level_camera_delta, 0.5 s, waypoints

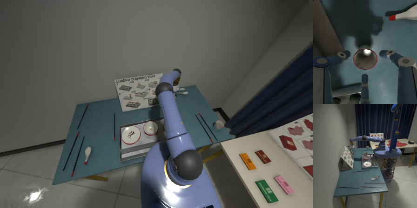R 159 732 689, 2 100 0, 84 -2 -54, 77, tips 0 -46 146, 40 23 146, -40 23 146. Base. Camera 1601, 0 78 63, 100 0 0

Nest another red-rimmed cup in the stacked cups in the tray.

R501520500500500500499t500501500i499500500m501500500 B500500500
